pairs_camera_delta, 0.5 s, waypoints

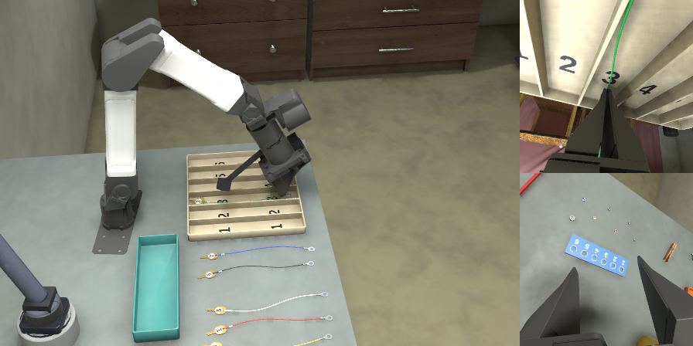R -79 380 894, 71 55 44, 50 4 -87, 75. L 45 41 1495, 44 63 64, -27 -59 76, 2. Camera 1782, -1 -78 -62

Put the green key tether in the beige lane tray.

L: position x=+2 y=+0 z=+1 rotation rx=+0.1 ry=+0.3 rz=-0.4 grip=-2
